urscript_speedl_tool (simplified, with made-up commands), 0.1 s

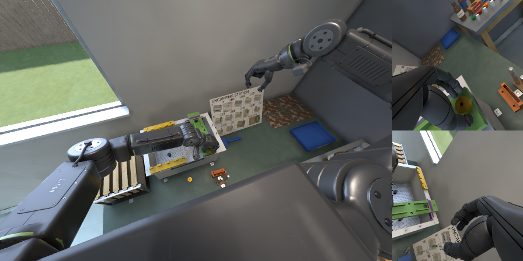R 215 318 397, 0 100 0, -81 0 58, 27, tips 12 19 104, 20 59 105, 5 59 105, -8 34 56, -18 33 50. L 66 601 270, 0 100 0, -95 0 -32, 35, tips 13 -15 104, 20 -63 105, 5 -63 105, -9 -34 54, -19 -34 48. Base. Head -19 57. Camera 865, 0 84 54, 100 0 0

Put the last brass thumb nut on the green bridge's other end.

right: speedl(in_tool([0.000, 0.000, 0.000, 0.00, 0.00, 0.00]), a=5)
right: rq_move(168)
right: set_thumb([0.000, 0.000, 0.000])
right: set_index([0.000, 0.000, 0.000])
right: set_middle([0.000, 0.000, 0.000])
right: set_ring([0.000, 0.000, 0.000])
right: set_little([0.000, 0.000, 0.000])
left: speedl(in_tool([-0.027, 0.148, -0.047, 0.00, 0.00, -0.26]), a=5)
left: rq_move(142)
left: set_thumb([0.000, 0.000, 0.000])
left: set_index([0.000, 0.000, 0.000])
left: set_middle([0.000, 0.000, 0.000])
left: set_ring([0.000, 0.000, 0.000])
left: set_little([0.000, 0.000, 0.000])
set_base([0.000, 0.000, 0.00])
set_head([0.00, 0.00])
